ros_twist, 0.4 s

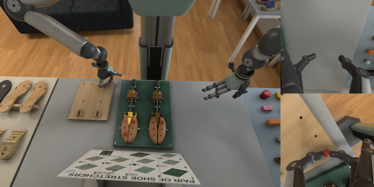R 225 -285 9, 0 0 -100, -87 50 0, 12, tips 0 -17 128, 23 94 136, 0 12 130, -23 94 136. L 373 324 138, 0 0 -100, -2 100 0, 62, tips 0 41 145, 23 -102 129, 0 -39 146, -23 -102 129. Base. Camera 814 -42 775, -57 -5 -82, -5 100 -2

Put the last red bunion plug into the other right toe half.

right_twist: {linear: {x: 0.025, y: 0.023, z: 0.127}, angular: {x: 0.02, y: 0.00, z: -0.09}}
right_gripper: {position: 0.000}
right_thumb: {thumb_x: 0.000, thumb_y: 0.003, thumb_z: 0.000}
right_index: {index_x: 0.000, index_y: -0.009, index_z: 0.006}
right_middle: {middle_x: 0.000, middle_y: -0.003, middle_z: 0.001}
right_ring: {ring_x: 0.000, ring_y: -0.010, ring_z: 0.006}
left_twist: {linear: {x: -0.001, y: -0.001, z: 0.001}, angular: {x: 0.00, y: 0.00, z: 0.00}}
left_gripper: {position: 0.063}
left_thumb: {thumb_x: 0.000, thumb_y: 0.000, thumb_z: 0.000}
left_index: {index_x: 0.000, index_y: 0.000, index_z: 0.000}
left_middle: {middle_x: 0.000, middle_y: 0.000, middle_z: 0.000}
left_ring: {ring_x: 0.000, ring_y: 0.000, ring_z: 0.000}
cmd_vel: {linear: {x: 0.000, y: 0.000}, angular: {z: 0.000}}
